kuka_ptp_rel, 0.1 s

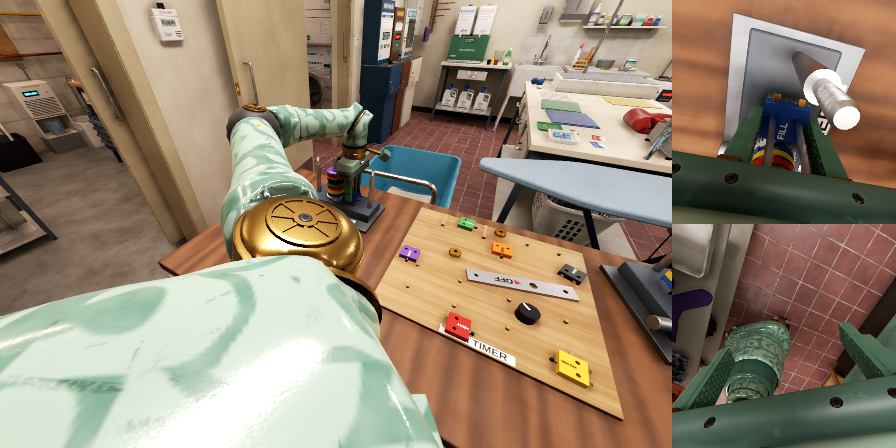R joints 115 60 -95 114 -118 116 -164, 444 -281 175, 0 0 -100, 0 -100 0, 110. L joints 86 109 -88 75 -112 96 -102, 224 733 74, 1 0 -100, -61 -79 0, 43. Torso joints 290. Base. Head 83 38. Camera 96 86 477, 9 78 -62, 99 -12 0

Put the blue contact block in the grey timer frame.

L: GRIP(58.5)
